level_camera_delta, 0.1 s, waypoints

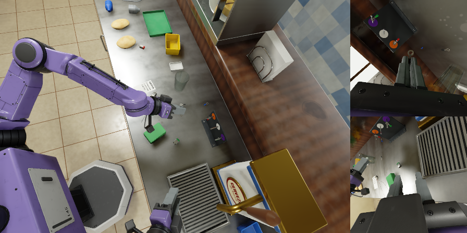R 74 596 -57, 38 68 63, 27 57 -77, 30. L 105 630 263, 82 55 15, -49 57 66, 5. Base. Camera 773, 12 93 35, 99 -12 0

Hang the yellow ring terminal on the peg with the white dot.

R500500500499499500501 L586503456517505468495 B501500500
